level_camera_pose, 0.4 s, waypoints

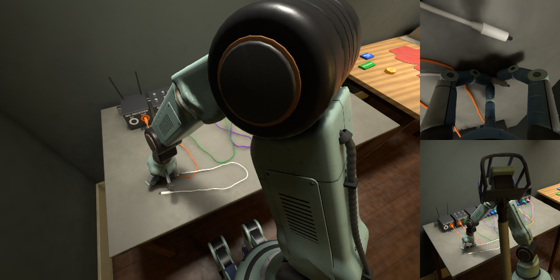R -183 588 284, -25 97 3, -96 -25 9, 17, tips 0 -8 127, 18 12 133, -18 11 133. Base. Camera 589, 0 79 61, 100 0 0
R454647321475597503404475509017t500500500i500500500m500500500 B500500500

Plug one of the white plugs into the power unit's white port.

R454646321476597503404475509029t500478509i500499500m501500500
